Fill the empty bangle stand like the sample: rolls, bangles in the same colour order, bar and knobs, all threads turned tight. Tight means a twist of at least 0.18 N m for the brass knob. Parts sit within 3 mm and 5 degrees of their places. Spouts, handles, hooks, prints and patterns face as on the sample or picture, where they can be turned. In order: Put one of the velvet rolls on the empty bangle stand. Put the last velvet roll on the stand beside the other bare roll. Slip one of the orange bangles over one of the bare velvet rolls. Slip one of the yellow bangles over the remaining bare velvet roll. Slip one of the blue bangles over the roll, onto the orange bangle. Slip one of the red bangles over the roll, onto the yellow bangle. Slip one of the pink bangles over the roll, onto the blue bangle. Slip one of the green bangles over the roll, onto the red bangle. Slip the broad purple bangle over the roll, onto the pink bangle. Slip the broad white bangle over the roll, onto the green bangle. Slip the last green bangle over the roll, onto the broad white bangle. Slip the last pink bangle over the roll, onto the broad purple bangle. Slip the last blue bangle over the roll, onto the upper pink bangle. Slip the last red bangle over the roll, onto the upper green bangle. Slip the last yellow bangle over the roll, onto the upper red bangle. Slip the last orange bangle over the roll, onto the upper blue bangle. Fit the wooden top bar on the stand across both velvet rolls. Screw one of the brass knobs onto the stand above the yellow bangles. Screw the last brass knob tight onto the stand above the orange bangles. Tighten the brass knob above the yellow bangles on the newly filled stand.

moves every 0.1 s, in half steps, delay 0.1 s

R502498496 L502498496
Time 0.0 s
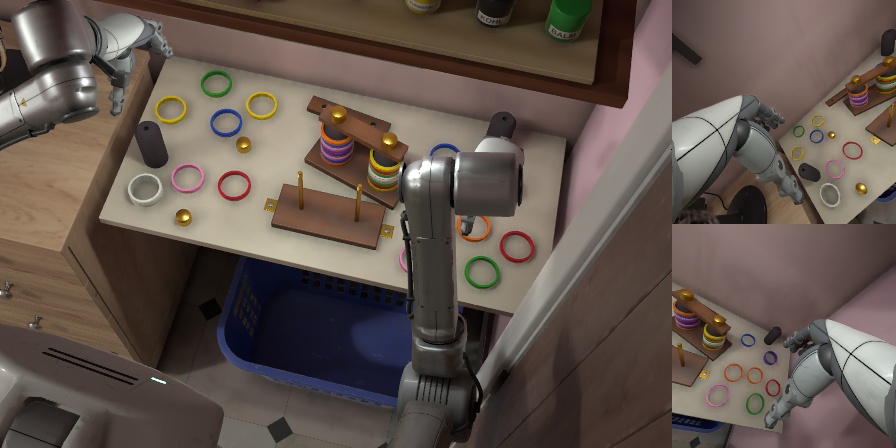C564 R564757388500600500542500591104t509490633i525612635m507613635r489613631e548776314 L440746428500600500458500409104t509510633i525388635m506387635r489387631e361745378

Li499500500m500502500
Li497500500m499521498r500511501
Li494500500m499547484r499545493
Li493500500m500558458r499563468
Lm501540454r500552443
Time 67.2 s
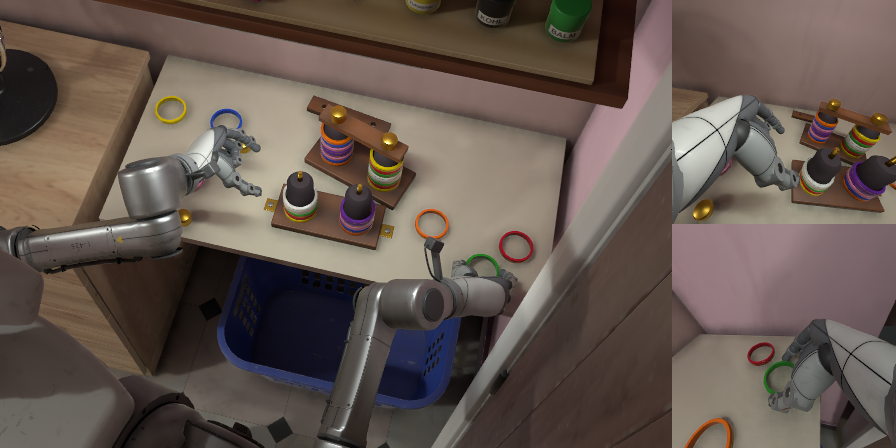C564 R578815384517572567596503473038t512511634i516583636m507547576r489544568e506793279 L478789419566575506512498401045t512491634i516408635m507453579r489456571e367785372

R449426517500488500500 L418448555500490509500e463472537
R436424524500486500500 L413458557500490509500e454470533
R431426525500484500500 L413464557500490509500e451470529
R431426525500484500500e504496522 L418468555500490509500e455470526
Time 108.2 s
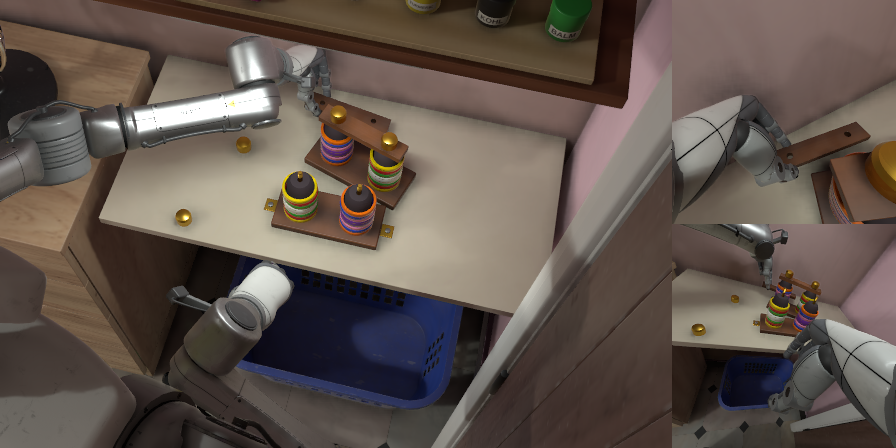C564 R481797362480597516562500579044t512509634i516592635m507547580r489543571e531783275 L508807468532594489467500406020t513483634i518441636m507453575r489456567e406753403

L496398482500496500500t502472494i504525488m500500497r500499497e482474527
L495396475498494499500t503468492i505529485m500500497r500499497e484470528
L490400461498494499500t503465491i506532483m500500497r500499497
L489410447499494502500t504461489i507534480m500499497r500499498
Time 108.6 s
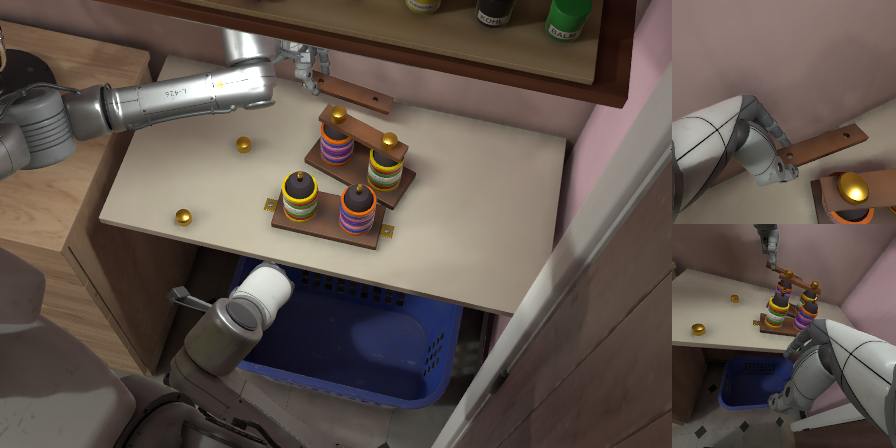C564 R481797361480597516562500579044t512509634i516592635m507547580r489543571e531783275 L507786464533594491471501404020t513483634i518441636m507453571r489456563e401749408

L488430431499494502500t504462489
L486450417497494501500t504462489m500499498r500498499
L483474406497496501500t504461489i507534481m500499499e488522489
L483490401499496502500t504461489e489526486
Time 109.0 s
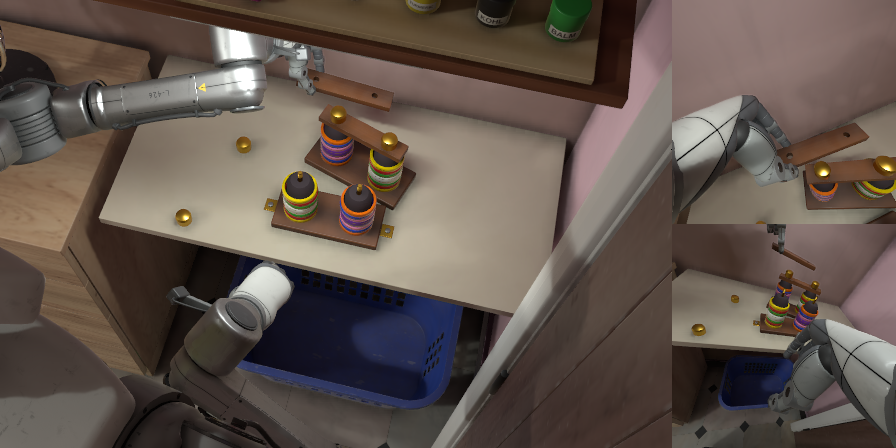C564 R481797361480597516562500579044t512509634i516592635m507547580r489543571e531783275 L504771450534594492476501403020t513483634i518441635m507452568r489454561e397749408

L482502399499496502500t504461489e493534478
L484508400497496501500t504461489e498536474
L485516402497496501500t504461489e499536470
L485520410499496502500t504461489e502536470
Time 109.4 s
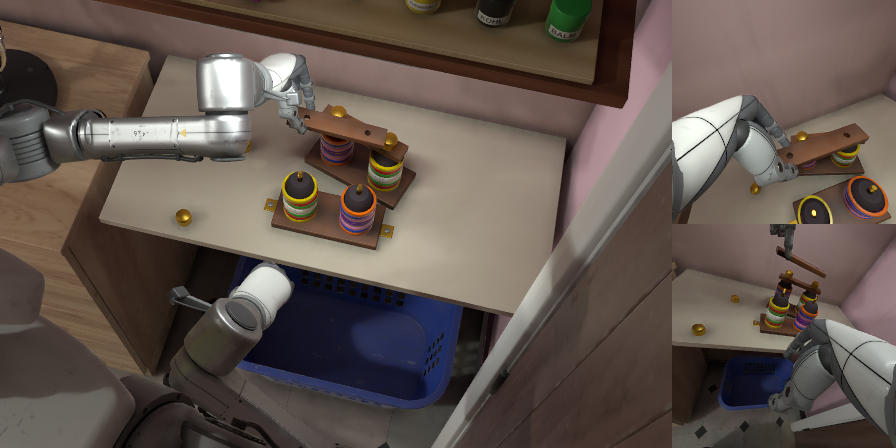C564 R481797361480597516562500578044t512509634i516592635m507547580r489543571e531783275 L501770430534594493479501402020t513483634i518441635m507451568r489453560e395756404

L489520429t504461489e504530475
L492518449499498502500t504461489e503522481
L497510471t503465490i506531483e501510489
L497504489498500499500t502473494i504524489m500500499r500500499
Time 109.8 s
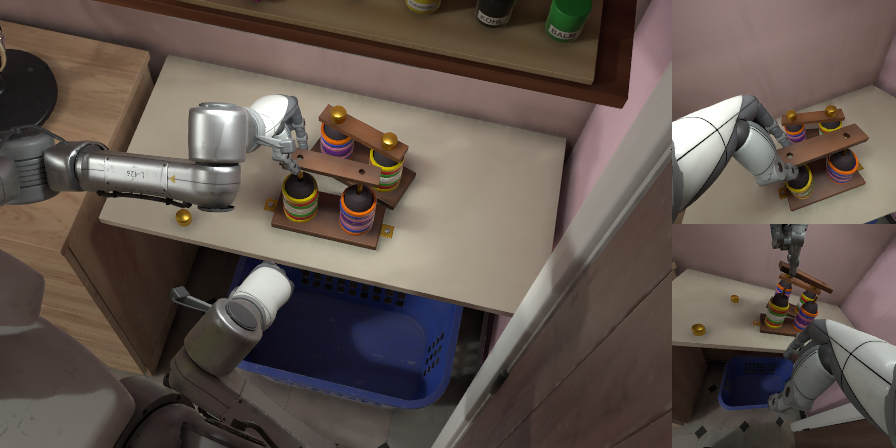C564 R481797361480597516562500578044t512509634i516592635m507547580r489543571e531783275 L499774415534594495482501402020t513483634i518441635m507451568r489453560e395763399

Lt501482497i502516493
Lt501482497
Lt501482497i503517493
Lt501482497r500500501
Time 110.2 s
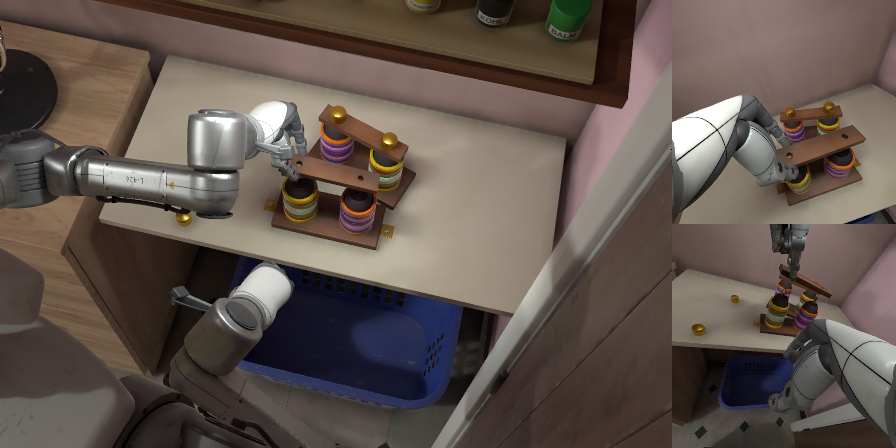C564 R481797361480597516562500578044t512509634i516592635m507547580r489543571e531783275 L498775414534594494482500402021t513483634i517440636m507451567r489453559e395763398

Lt501482497m500500501
L497500501499500497500t501482497
L498504504496502494500t501482497
L497510505493504487500t501482497
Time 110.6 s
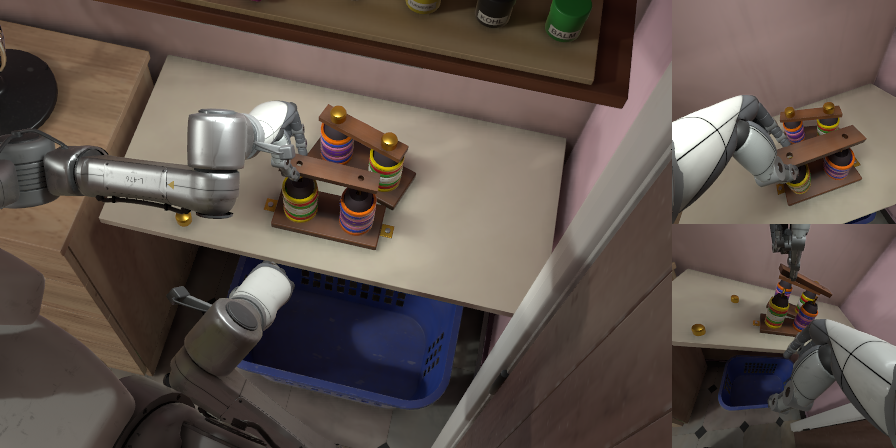C564 R481797361480597516562500578044t512509634i516592635m507547580r489543571e531783275 L499775414535594494482500402021t513483634i517440635m507451568r489453560e395763398

L496514507492504485500t501482497
L495514509493504483500t501480497i503519493
L495512509493504483500t501482497i503517493
L495508506493504487500t501482497
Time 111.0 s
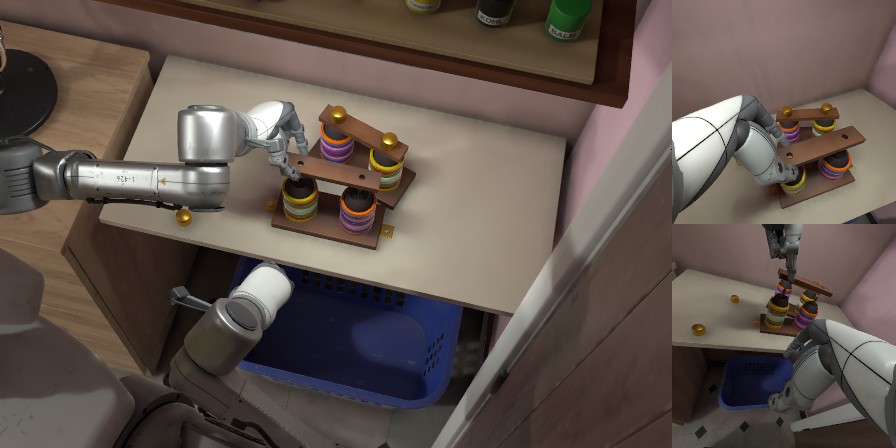C564 R481797361480597516562500578044t512509634i516592635m507547580r489543571e531783275 L499778415543589488479497402021t513483634i517440636m507451568r489453560e389767396

L496506503496504491500t501482497
Lt501482497
Lt501482497
Lt501482497
